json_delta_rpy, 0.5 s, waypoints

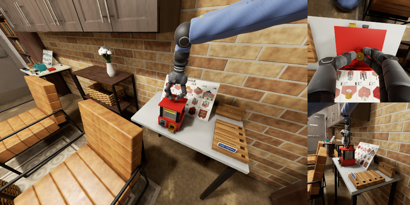R 698 -111 207, 1 4 -100, 43 90 4, 17, tips 0 -18 175, 15 20 178, -15 23 179. Base. Head 4 37. Camera 128 -21 587, 80 7 -60, 7 -100 -2

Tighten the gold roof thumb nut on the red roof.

{"arm": {"position": {"x": 2.1, "y": -0.7, "z": 0.8}, "rotation": {"roll": -0.8, "pitch": -0.1, "yaw": -18.2}, "grip": 0.00, "thumb": {"thumb_x": 0.0, "thumb_y": 22.5, "thumb_z": -9.3}, "index": {"index_x": 0.0, "index_y": -16.7, "index_z": -6.3}, "middle": {"middle_x": 0.0, "middle_y": -23.3, "middle_z": -8.7}}, "base": {"forward": 0.1, "left": 0.1, "turn_left": 0.0}}
